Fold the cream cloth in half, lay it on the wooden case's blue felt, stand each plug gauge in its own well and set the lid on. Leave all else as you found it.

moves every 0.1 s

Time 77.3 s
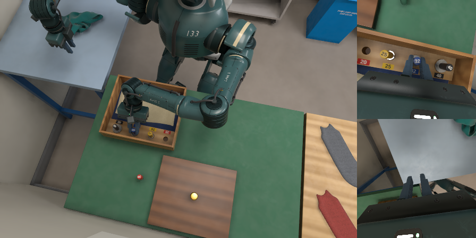C571 R385701399500600500522500598020e385672469 L451727315490587452402500521017e524663313

hold
hold
L500500500500500500514
L500500500500500500513
hold
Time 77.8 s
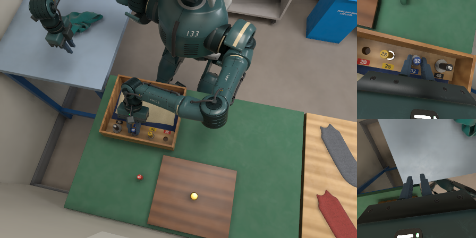C571 R385701399500600500522500598020e385672469 L451727315490587452402500521028e524663313

hold
L500499500
L500494500501500499500
L500484500
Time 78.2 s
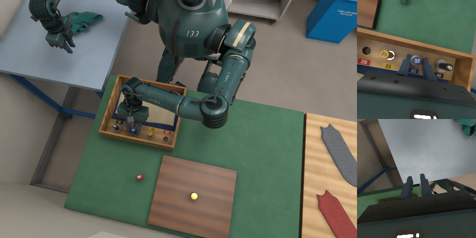C571 R385701399500600500522500598020e385672469 L451727315490587453402500521030e524662313

L501470499
L502462493500501501510
L503462482
L504470471500502500500
